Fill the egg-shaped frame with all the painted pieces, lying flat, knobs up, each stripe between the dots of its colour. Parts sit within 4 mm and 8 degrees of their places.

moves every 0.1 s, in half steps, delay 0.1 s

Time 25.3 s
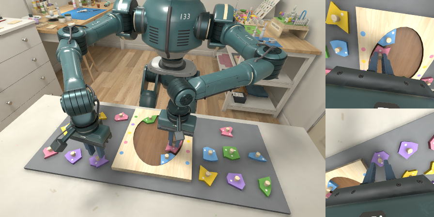C540 R449621332499600501405499531024e424556402 L514621343500600500404500526013e581557374

R500500500
hold
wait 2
R502498500
hold
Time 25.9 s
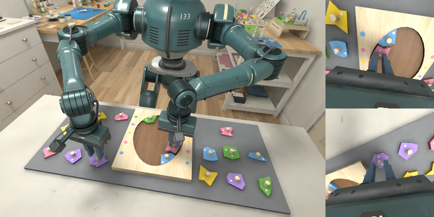C540 R449621332499600500405499531024e424556402 L514621343500600500404500526013e582557374

hold
hold
R500508500 L500504498
R500514500 L500506498
R502520500 L500512500
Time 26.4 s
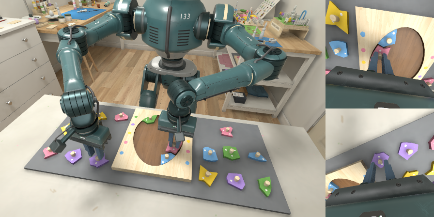C540 R449621332499600500405499531024e424556402 L514621343500600500404500526013e582557374

R502522500 L500514500
R500520502 L502512498500502500500
R498516500 L503508494
R498508500 L503506494
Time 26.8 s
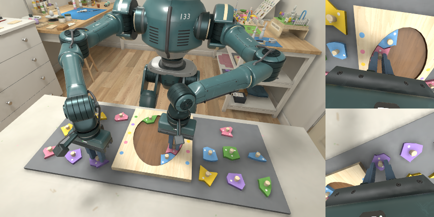C540 R449626332499600500405499531024e424558402 L514624343500600500404500527013e581558374

hold
hold
L500502498
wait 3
R500500500500500500476 L502502498500500500512
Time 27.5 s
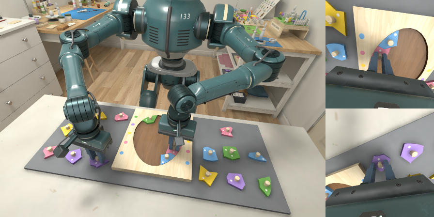C540 R449626332499600500405499531024e424559402 L514625343500600500404500527012e581558374

hold
hold
hold
hold
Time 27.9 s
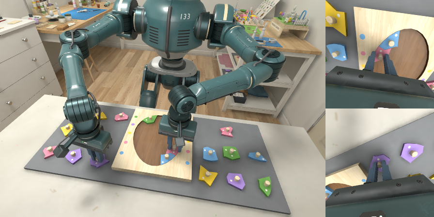C540 R449626332499600500405499531012e424559402 L515625342500600500404500527024e582559374

hold
R502496500 L500496500
R502472500 L500476500
R505446505500498500500 L506456501
R520438522500486500500 L524450501
R540450544500474500500 L549460501500502500500
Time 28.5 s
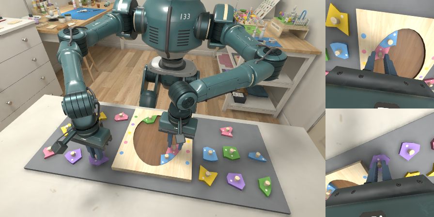C540 R449621333499600500405499531012e423556402 L515620342500600500404500527024e582556374

R562468567502468500500 L574474498
R578484582502466498500 L592488499500502500500
R587494590502464498500 L600496499
R586498592500464498500 L600500499500502500500e577492533
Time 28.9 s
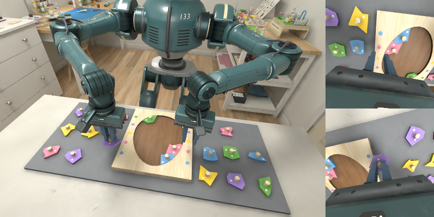C540 R461613345499600500400499510012e417551405 L529614343500600500404500528024e595554377

R582500591500464500500 L600506499
R577504584502464500500e514492492 L600514499
R563512565502468498500 L600526501502502498500
R542520545502474498500 L592532499
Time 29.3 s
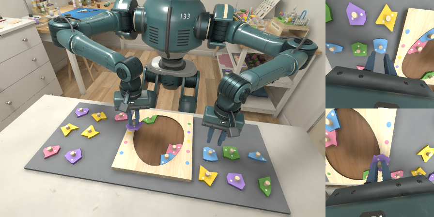C540 R478613363499600499401499484012e417549405 L550615342499600500404500529024e611553386

R520530524 L569530499500502500500
R507536507500496500500 L547522501
R500526500 L524512501
R500510500
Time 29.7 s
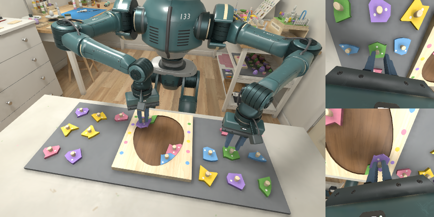C540 R484619370499600500404499472012e419552404 L565621343499600500405499531024e620555393

hold
hold
R500504498 L498506500
R498506498 L498514500
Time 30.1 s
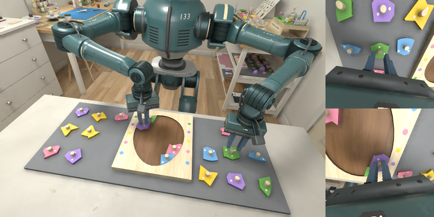C540 R484620370499600500404499473012e419553404 L566622343500600500405500531024e620555393

R498510498 L500522500
R500514500 L500522500
R499514504 L500520500
R498508508 L500516500
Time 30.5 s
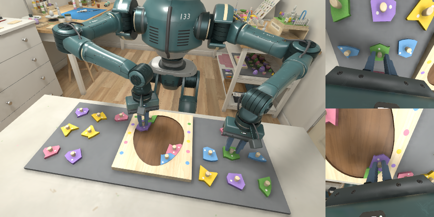C540 R484623369499600500404499473012e419554404 L566626343500600500405500531024e620557393

R499504506
R500504502
hold
L500500500
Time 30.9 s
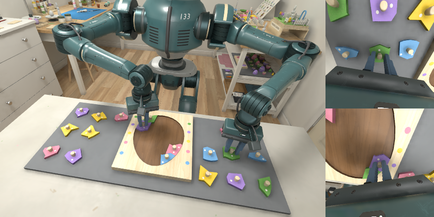C540 R484624370499600500404499473012e419554404 L566627343500600500405500531024e620557393

hold
hold
R500500500500500500512 L500500500500500500476
hold
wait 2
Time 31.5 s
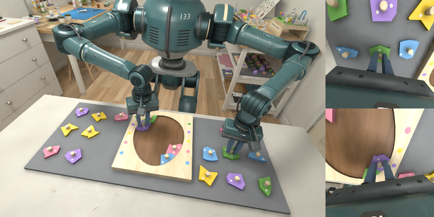C540 R484624370499600500404499473024e419554404 L566627343500600500405500531013e620557393

hold
hold
R498488500 L500484500
R498466502500502500500 L498458502
R487452504500522500500 L482440511500502500500
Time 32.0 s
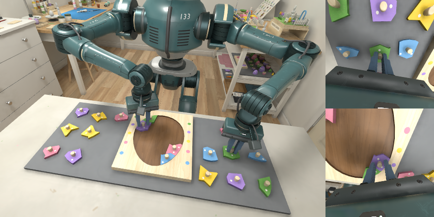C540 R483622370499600500404499473024e419554404 L566625343500600500405500531012e620557393

R472454509500552500500 L456442526
R452466515500578500500 L426460545500504498500e478478477
R435482520500592500500 L401478560500506498500
R424492522500596500500 L385490569500506500500
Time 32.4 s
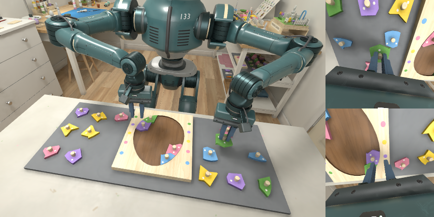C540 R476614373500600500401500513024e413550408 L555615349500600500406500533012e618553391

R420498523502598500500e439488551 L378498572502504500500
R422500526502598502500e443488554 L378500572502504500500
R422500526500598502500 L378500574502506500500
R422504526500598500500 L382500573500506502500e402496457
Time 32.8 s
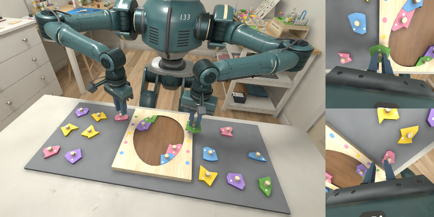C540 R462613377500600500427500568024e401548418 L533615362501600500407501536012e604553382

R420510523500598500500 L385500569500506502500
R422520524502598500500 L403506559
R426530524502598500500 L429516543502504500500
R437530520500590502500 L459524525
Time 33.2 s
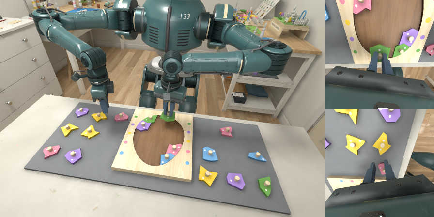C540 R445615382500600500488500599024e390549431 L509615376500600500408500539012e584553374

R454526516500574502500 L482534511
R474516509500550500500 L496530501
R489508502500524500500 L500516498
hold
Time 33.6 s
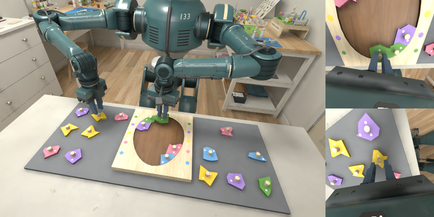C540 R435621386501600500543499590024e385552440 L503621379500600501408500540012e577556373

hold
hold
R500506500 L502502500
R500514500 L502506500500502500500
R500520500 L500512500
